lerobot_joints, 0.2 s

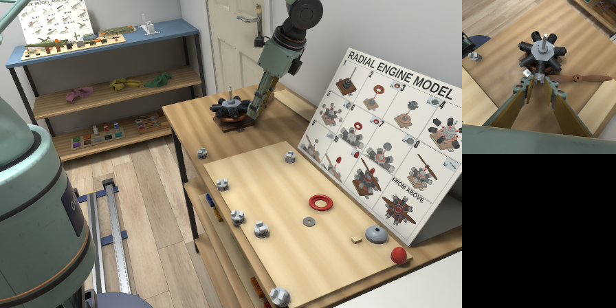R joints -6 50 104 -149 -45 31, 703 191 866, -28 34 -90, 78 62 -1, 28. Torso joints 166. Camera 293 -753 1353, 26 80 -53, 93 -36 -9
{"j1.pos": -5.7, "j2.pos": 50.2, "j3.pos": 104.2, "j4.pos": -149.0, "j5.pos": -45.2, "j6.pos": 31.4, "grip.pos": 16, "t1.pos": 165.5}

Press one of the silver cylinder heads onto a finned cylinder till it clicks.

{"j1.pos": -5.7, "j2.pos": 50.2, "j3.pos": 104.4, "j4.pos": -149.0, "j5.pos": -45.2, "j6.pos": 31.4, "grip.pos": 21, "t1.pos": 165.5}
